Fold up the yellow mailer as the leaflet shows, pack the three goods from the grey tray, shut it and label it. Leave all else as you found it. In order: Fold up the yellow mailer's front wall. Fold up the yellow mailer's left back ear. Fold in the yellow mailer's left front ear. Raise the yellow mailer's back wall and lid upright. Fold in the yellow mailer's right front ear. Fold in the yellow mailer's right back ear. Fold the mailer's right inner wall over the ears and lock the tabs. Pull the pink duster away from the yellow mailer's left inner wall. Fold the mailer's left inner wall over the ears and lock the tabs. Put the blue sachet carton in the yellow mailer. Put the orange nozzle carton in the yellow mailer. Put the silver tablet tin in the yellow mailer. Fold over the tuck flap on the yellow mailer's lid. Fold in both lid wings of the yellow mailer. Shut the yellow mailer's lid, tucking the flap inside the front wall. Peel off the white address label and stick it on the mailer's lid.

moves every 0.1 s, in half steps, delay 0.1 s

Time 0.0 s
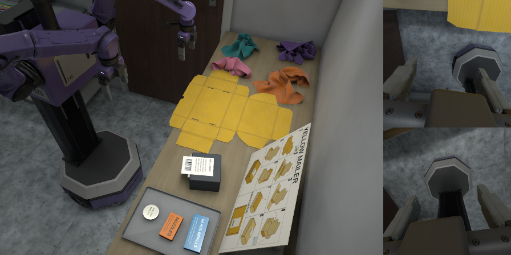C550 R429691460500600500455500411094e364615411 L495712549500600500455500411094e426612531

hold
L499502497
L491508489500502506500e505498510
L481520473500504515500e515498526
L469530453501508525500e526496544
L461534436501510530500e534498561
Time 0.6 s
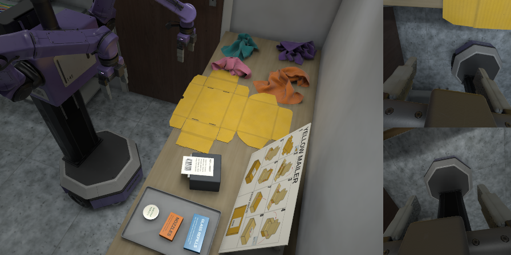C550 R429691460500600500455500411094e364615411 L493714546495600500454498411094e427612533

L462524421504514528500e540500575
L469508411504518520500e540504588
L485486405504518508500e539508596
L504466405501516496500e538514600
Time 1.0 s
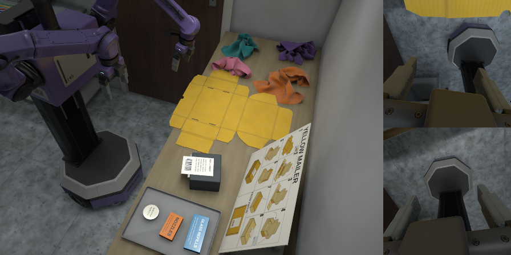C550 R429691460500600500455500411094e364615411 L487717530479598504445492417094e435612549

L523448411499510483500e535520597
L537434421495504475500e527522588
L540430437492498472500e521522575
L537434455491496474500e513518559
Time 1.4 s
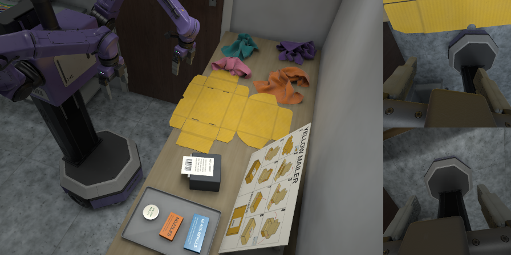C550 R429691460500600500455500411094e364615411 L492707516491600503441498419094e440616564

L528452471493496481500e508514540
L515474486
L506492495497498497500
hold
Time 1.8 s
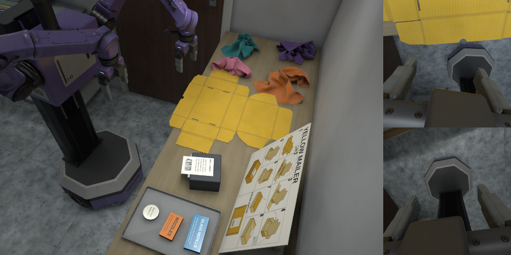C550 R429691460500600500455500411094e364615411 L496700512500600501443500418094e441618569

hold
hold
R500504485500484500500
R501508469500468500500
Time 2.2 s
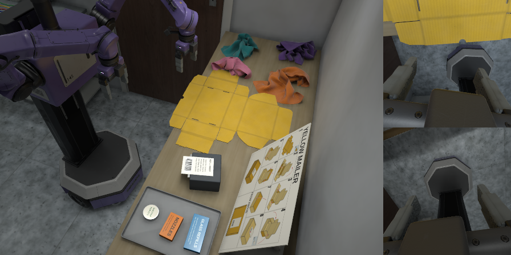C550 R429691460500600500456500410094e364615411 L496701512500600500443500418094e441618570

R502512446500448500500
R504514434500436500500e495546436
R503516428500428500500e492554431
R503518428500424500500e491558434
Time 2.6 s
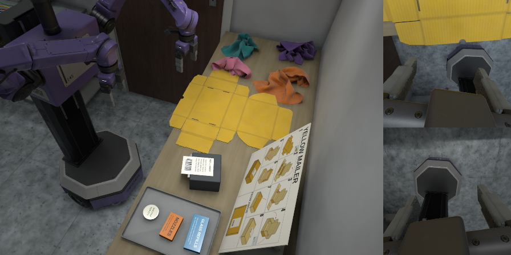C550 R429693449500600500491500400094e363622400 L496701512500600500443500418094e441618570

R504518426498424499500e487556440
R504518426498424499500e485556445
R504516426498426499500e484554451
R503518428500426500500e483554455
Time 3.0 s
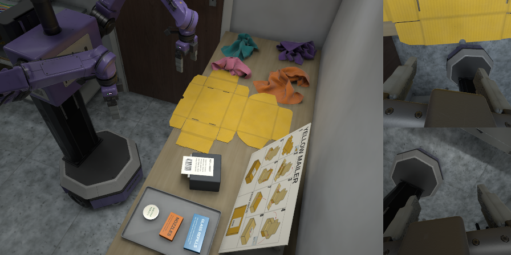C550 R430696438500600500531500405094e361630392 L496701512500600500443500418094e441618570

R503516428500426500500e483554459
R503518430500426500500e482552463
R503516436498436499500e484544472
R503512449498448499500e488536479
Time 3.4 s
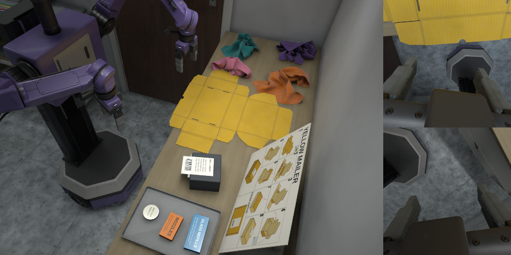C550 R431700424500600501573500432094e357642383 L496701512500600500443500418094e441618570

R501506469498468499500e493520489
hold
R501500498
hold
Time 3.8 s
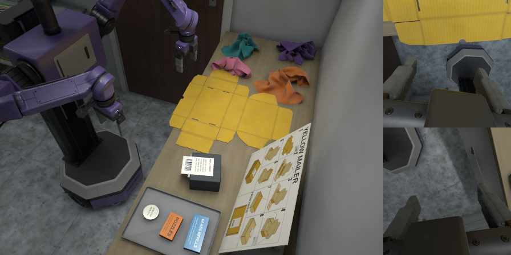C550 R431701420500600500582500443094e356644382 L496701512500600500443500418094e441618570

hold
B500500501
B500500508
B500500522
B500500540
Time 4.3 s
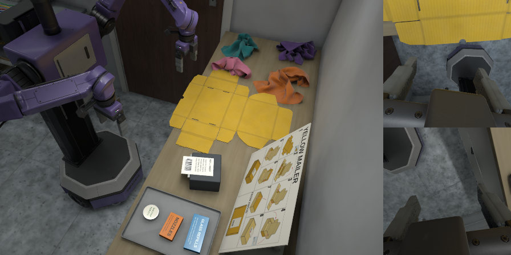C550 R432701421500600500583500443094e359644382 L496701514500600500444500417094e440618572

L501500504 B500500556
R503500505 L500500506500500500500 B500500567
B500500573
R501500503500498500500 B500500576
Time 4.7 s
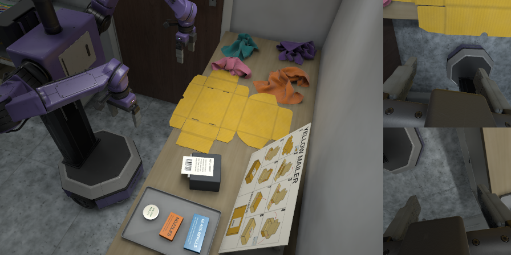C550 R443701432500600500589500455094e374644384 L494701532500600500455500411094e432618582

B500500575
L500500500 B500500570
B500500560
B500500547
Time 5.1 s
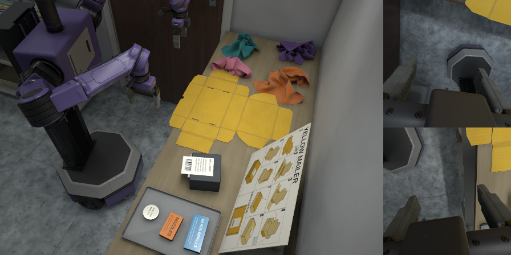C550 R458701452500600500597500475094e400644391 L486701561500600500475500403094e415618596

R499500497 B500500532
L499498496 B501500515
R497500495500502500500 L502498494 B507500503
B521500498
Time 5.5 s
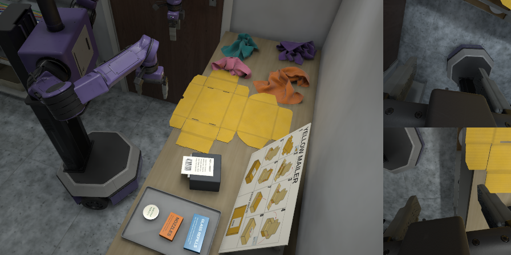C550 R463701463500600500599500485094e413644396 L480701574500600500485500401094e407618602

B537500499
B551500500
L510508501 B559500500
B562500500
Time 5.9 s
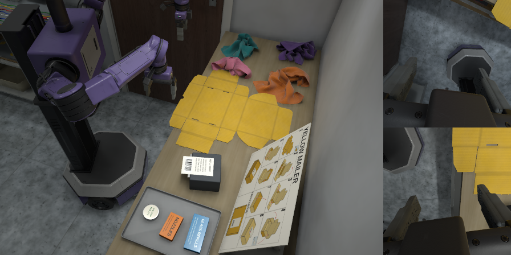C550 R474700462501600500599499484094e424644395 L492700573500600500484500401094e419618601

B557500500
B548500500
B534500500
B517500500
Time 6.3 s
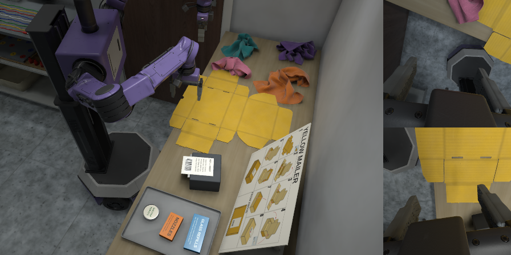C550 R499701462500600500599500484094e447644395 L516701573500600500484500401094e442618601

B504500492
B499500476
R492496498 L494494498 B499500456
L504500495 B500500444
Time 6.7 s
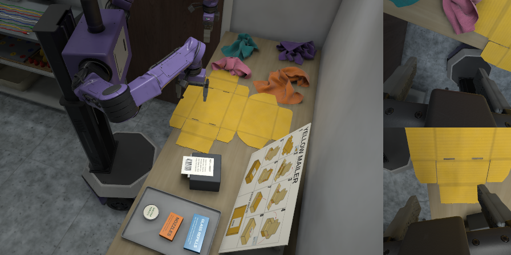C550 R500700458500600500598499480094e445644392 L522700568500600500481500402094e451618598

L506502494 B500500443
B500500453
R497498501 B500500471
L496498505
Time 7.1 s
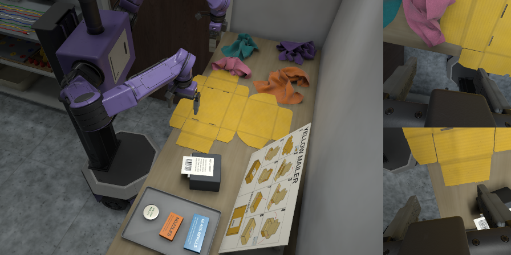C550 R493701443500600500594500467094e431644387 L530701549500600500468500405094e461618590

R503498505 L500502506
hold
hold
R498500499 L498498499
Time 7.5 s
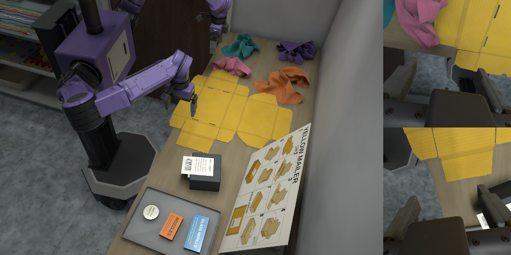C550 R492701442500600500594500465094e429644386 L530701548500600500466500406094e463618589

hold
hold
hold
R494512532 L503508484498516499500
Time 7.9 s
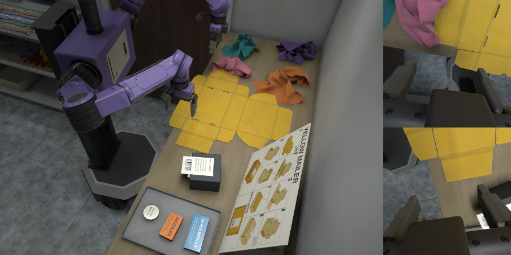C550 R491701442500600500594500465094e429644386 L530701548500600500466500406094e463618589

R486524567 L506516468494532498500
R475540609 L510528447491554495500
R471550635e570482559 L513536437487564494500
R468556651501500503500e583486576 L514540429487572494500
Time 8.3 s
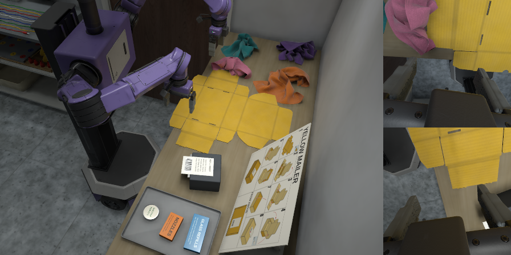C550 R489704451500600500594500465094e433642390 L531703543501600497451498413094e465620589

R464558656e589490590 L512540426487574494500
R464556656e588492602 L511540424487576494500
R464558656502498501500e584496616 L511538424485576493500
R464558656e576504626 L508540425485576493500
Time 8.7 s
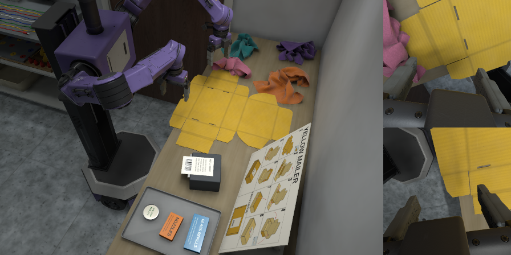C550 R483714478499600499594501465094e448639405 L533710530501599490418495443094e474627589

R467558655e568512632 L510540426485576493500
R471562640e556522624 L510540426485576493500
R480566617504500501500 L510540426485576493500
R494568580 L508548427487572494500
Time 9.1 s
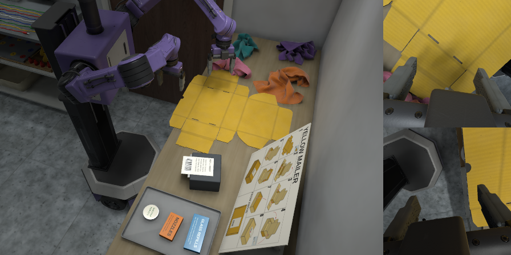C550 R477726507499600499594501466094e462642433 L535718516497598481400495492094e484639584

R504566547 L508558433487568494500
R510558522 L506568447491552495500
R511550512e516534517 L504574466493534496500
R508530507 L501574484
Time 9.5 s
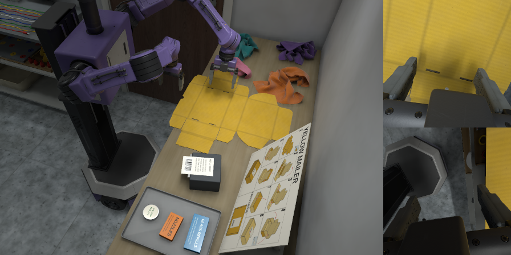C550 R477736515498600500594502466094e465646440 L537726506492597477404498528094e490647579

L499568496
L500554500e509528497
L498540499e507522498
L500528500e506520500
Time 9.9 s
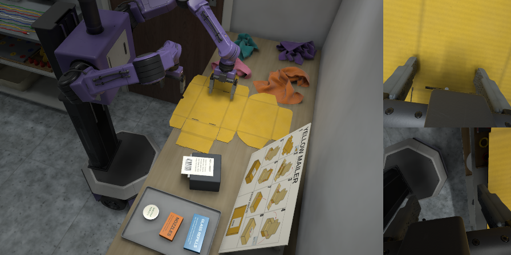C550 R478740516498600501594502466094e466649441 L537739504491597476406500534094e492653577

L500526500
L500528500
hold
hold
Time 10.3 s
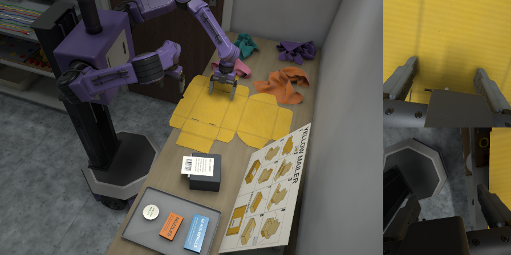C550 R477739516498600501594502466094e466649441 L537740504491597476406500534094e493655577

hold
hold
R506502500
R509502499
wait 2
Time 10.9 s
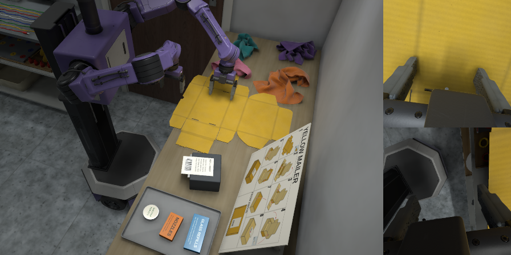C550 R478740516498600501594502466094e466649441 L537740504491597476406500534094e493655577

hold
R505508497
R508516494
R515514492
R521508492
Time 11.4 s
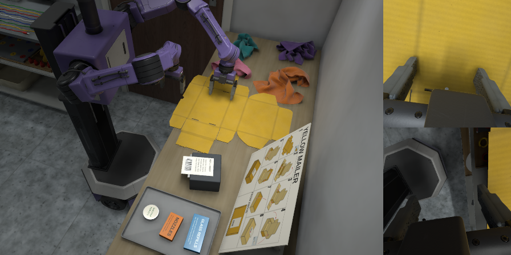C550 R478741516498600501594502466094e467650441 L537740504491597476406500534094e493655577

R521502492
R516502495
R516502495
hold
